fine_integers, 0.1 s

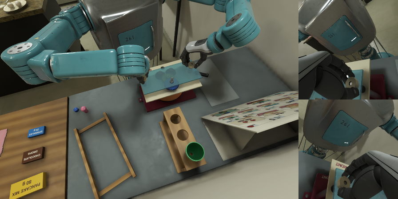R 411 -113 171, 0 0 -100, -74 67 0, 19, tips 15 29 124, 24 64 125, 6 62 125. L 465 95 170, 0 -1 -100, 91 42 -1, 19, tips 16 -29 124, 24 -65 125, 5 -63 124. Base. Camera 741 -244 603, -46 20 -87, 52 85 -8
41070,-11277,17099,-12804,28678,58,1940,1450,2881,12388,2352,6401,12544,598,6242,12475,46511,9477,17046,16964,26388,-176,1942,1564,-2945,12389,2373,-6486,12515,511,-6289,12435,0,0,0

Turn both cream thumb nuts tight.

41049,-11279,17129,-12776,28676,44,473,2002,6430,10797,2053,4368,11743,529,4578,11693,46337,9543,17062,17671,25963,38,445,1854,-6414,10788,2101,-4665,11842,527,-4828,11752,11,4,-1
